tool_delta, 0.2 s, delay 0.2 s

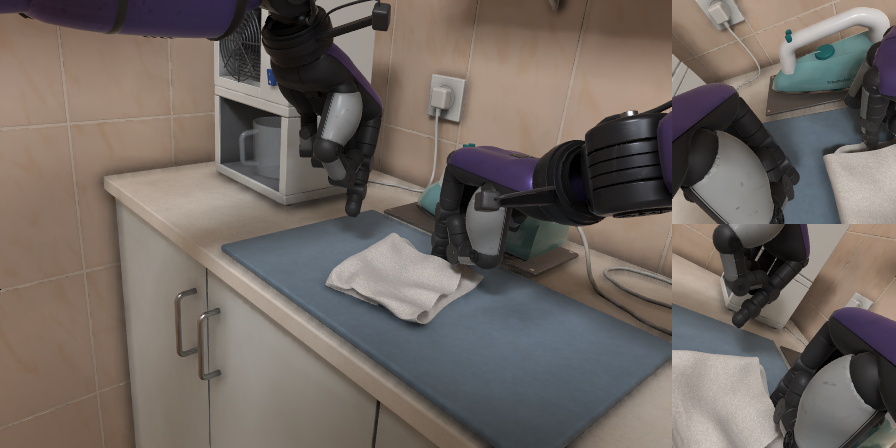R 181 331 744, -19 91 37, -19 -41 89, 0, tips 37 77 141, 30 85 218, 11 76 130, -17 70 116, -39 68 105. L 40 279 799, 8 99 -14, -43 -10 -90, 0, tips 36 -77 140, 30 -84 218, 11 -76 130, -18 -70 116, -39 -68 105. Camera 1204, 3 37 93, 100 -7 0

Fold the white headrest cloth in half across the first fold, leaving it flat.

R491485497500500500500t501500500i500498499m500500501r500500501l500500500 L500500500500500500501t500500500i500500500m500500500r500500500l500500500
